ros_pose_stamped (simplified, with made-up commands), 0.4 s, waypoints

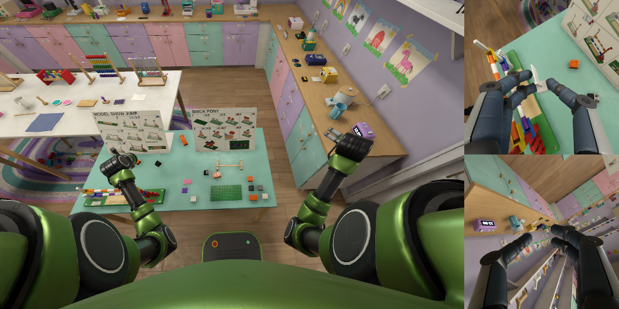R 515 -472 1156, 83 -12 -54, 37 85 38, 29, tips 0 -24 146, 12 22 147, -12 22 146. L 504 560 967, 18 67 -72, 82 -51 -26, 16, tips 0 15 146, 12 -23 147, -12 -12 147. Base. Head -2 58. Camera 102 -3 1694, 53 -2 -85, -4 -100 0
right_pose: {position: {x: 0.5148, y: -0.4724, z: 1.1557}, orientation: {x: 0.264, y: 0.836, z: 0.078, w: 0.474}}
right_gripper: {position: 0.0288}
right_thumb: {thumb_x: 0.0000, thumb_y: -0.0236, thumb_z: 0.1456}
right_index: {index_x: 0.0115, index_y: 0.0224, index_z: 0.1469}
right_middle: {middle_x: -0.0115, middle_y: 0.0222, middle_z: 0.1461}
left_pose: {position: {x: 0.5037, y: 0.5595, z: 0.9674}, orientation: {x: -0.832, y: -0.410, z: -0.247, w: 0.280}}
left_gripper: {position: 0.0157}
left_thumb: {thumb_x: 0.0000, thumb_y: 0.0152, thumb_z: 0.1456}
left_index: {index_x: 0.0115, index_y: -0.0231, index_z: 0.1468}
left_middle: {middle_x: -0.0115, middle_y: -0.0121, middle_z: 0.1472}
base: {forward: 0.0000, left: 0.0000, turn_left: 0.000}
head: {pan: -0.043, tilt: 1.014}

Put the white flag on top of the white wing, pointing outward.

right_pose: {position: {x: 0.5149, y: -0.4722, z: 1.1558}, orientation: {x: 0.264, y: 0.836, z: 0.078, w: 0.474}}
right_gripper: {position: 0.0284}
right_thumb: {thumb_x: 0.0000, thumb_y: -0.0243, thumb_z: 0.1448}
right_index: {index_x: 0.0115, index_y: 0.0223, index_z: 0.1469}
right_middle: {middle_x: -0.0115, middle_y: 0.0225, middle_z: 0.1461}
left_pose: {position: {x: 0.4136, y: 0.7087, z: 1.0022}, orientation: {x: -0.794, y: -0.480, z: -0.210, w: 0.308}}
left_gripper: {position: 0.0008}
left_thumb: {thumb_x: 0.0000, thumb_y: 0.0095, thumb_z: 0.1438}
left_index: {index_x: 0.0115, index_y: -0.0236, index_z: 0.1471}
left_middle: {middle_x: -0.0115, middle_y: -0.0025, middle_z: 0.1433}
base: {forward: 0.0001, left: 0.0002, turn_left: 0.000}
head: {pan: -0.046, tilt: 1.014}
